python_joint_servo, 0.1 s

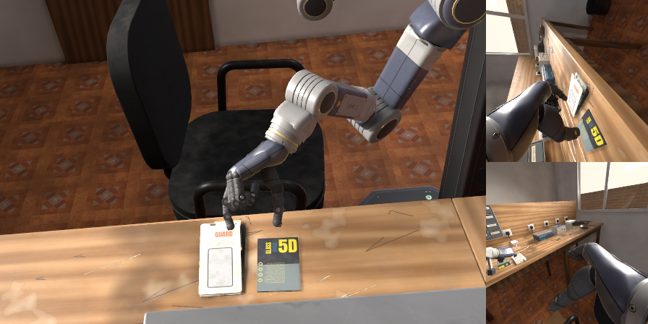R joints 5 50 -5 93 59 -90 16, 535 -18 222, -11 73 -67, 88 39 28, 96, tips 15 -12 123, 21 106 124, 4 106 125, -13 107 122, -28 104 102. L joints 3 31 35 103 -17 -72 -64, 488 513 51, 1 71 -71, -100 2 0, 43, tips 15 -7 124, 15 -87 125, 6 -43 74, -10 -40 66, -21 -40 60. Torso joints 587. Camera 452 1180 796, 5 -74 -67, -100 2 -9
right.servo_j([0.095, 0.873, -0.085, 1.623, 1.033, -1.573, 0.278])
right.gripper.move(0.096)
right.move_thumb(0.015, -0.012, 0.123)
right.move_index(0.021, 0.106, 0.124)
right.move_middle(0.004, 0.106, 0.125)
right.move_ring(-0.013, 0.107, 0.122)
right.move_little(-0.028, 0.104, 0.102)
left.servo_j([0.051, 0.543, 0.616, 1.803, -0.294, -1.254, -1.112])
left.gripper.move(0.043)
left.move_thumb(0.015, -0.007, 0.124)
left.move_index(0.015, -0.087, 0.125)
left.move_middle(0.006, -0.043, 0.074)
left.move_ring(-0.010, -0.040, 0.066)
left.move_little(-0.021, -0.040, 0.060)
torso.move(0.587)

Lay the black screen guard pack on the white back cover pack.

left.servo_j([0.076, 0.527, 0.627, 1.816, -0.252, -1.255, -1.148])
left.gripper.move(0.048)
left.move_thumb(0.015, -0.004, 0.124)
left.move_index(0.015, -0.090, 0.125)
left.move_middle(0.006, -0.044, 0.074)
left.move_little(-0.021, -0.039, 0.060)
